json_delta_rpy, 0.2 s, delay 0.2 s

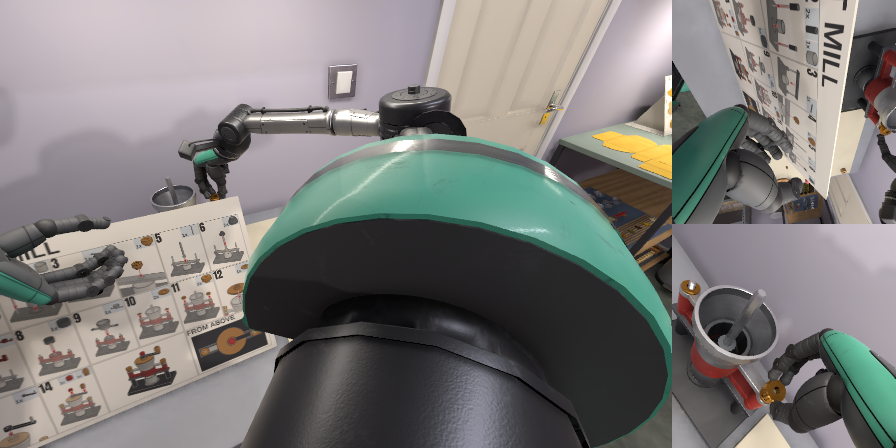R 482 -589 160, 4 0 -100, 94 -33 3, 19, tips 11 28 125, 28 60 126, 11 63 125, -10 42 62, -22 40 56. L 419 -286 283, -27 -95 -17, 1 -18 98, 30, tips 15 -24 124, 21 -69 126, 4 -69 125, -12 -70 122, -28 -72 109. Base. Head -73 38. Camera 44 -83 565, 20 -76 -62, -96 -29 4

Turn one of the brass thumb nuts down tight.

{"right": {"grip": 0.05, "thumb": {"thumb_x": 1.1, "thumb_y": 0.2, "thumb_z": -1.0}, "index": {"index_x": -1.3, "index_y": 1.0, "index_z": -0.1}, "middle": {"middle_x": -1.1, "middle_y": -1.3, "middle_z": 0.1}}}
